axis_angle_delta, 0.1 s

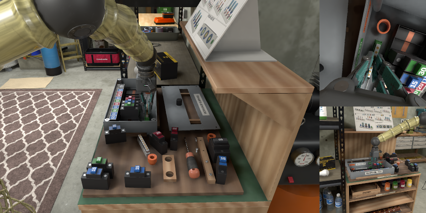R 801 -57 55, 1 -1 -100, -91 42 -1, 9. Camera 470 -846 558, 38 77 -50, 90 -44 1

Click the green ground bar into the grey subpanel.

position: -0.1 0.0 0.2; rotation: 0.73 0.68 -0.01 0.5; gripper: 1.9
